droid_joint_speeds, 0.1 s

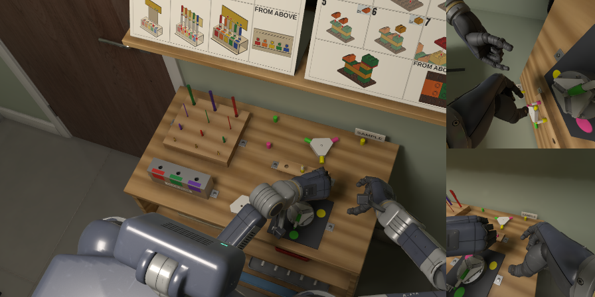R joints 58 100 -131 100 56 1 88, 505 -189 113, 0 57 -82, 100 0 0, 45, tips 15 6 125, 15 88 126, 6 44 74, -10 41 66, -22 39 60. L joints -64 23 36 92 -9 -54 -65, 529 -72 91, 68 20 -70, -28 96 0, 12, tips 15 -28 124, 15 -66 126, 7 -44 75, -10 -41 66, -21 -39 60. Torso joints 609. Base. Camera -105 -265 1445, 41 30 -86, 38 -91 -14

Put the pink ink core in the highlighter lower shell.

[0.01, 0.00, 0.01, 0.01, 0.00, -0.01, 0.00, 0.53, 0.000, 0.000, 0.000, 0.000, 0.000, 0.000, 0.000, 0.000, 0.000, 0.000, 0.000, 0.000, 0.000, 0.000, 0.000, 0.16, 0.22, 0.02, -0.40, -0.16, 0.19, 0.07, 0.88, 0.000, 0.000, 0.000, 0.000, 0.000, 0.000, 0.000, 0.000, 0.000, 0.000, 0.000, 0.000, 0.000, 0.000, 0.000, 0.000, 0.000, 0.000, 0.00]
